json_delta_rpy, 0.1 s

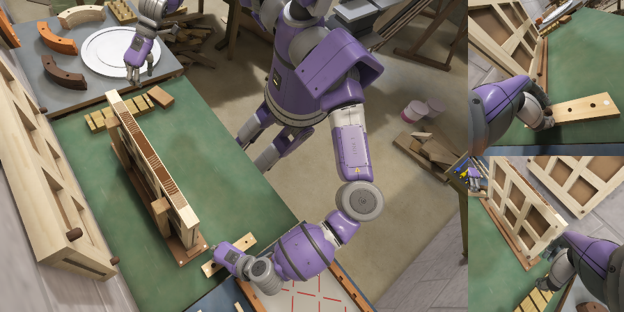R 458 -181 251, 0 0 -100, 81 58 0, 44, tips 15 17 124, 24 76 125, 7 76 125, -10 40 66. L 399 435 45, 0 -1 -100, -50 87 -1, 24, tips 15 -27 125, 24 -67 126, 7 -66 125, -10 -40 66. Base. Camera 558 517 927, -33 -40 -85, -89 42 15

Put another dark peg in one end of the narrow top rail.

{"right": {"grip": 0.47}, "left": {"grip": 0.18, "thumb": {"thumb_x": 0.0, "thumb_y": -3.0, "thumb_z": 0.0}, "index": {"index_x": 0.0, "index_y": 3.0, "index_z": 0.0}, "middle": {"middle_x": -0.5, "middle_y": 2.5, "middle_z": 0.0}}}
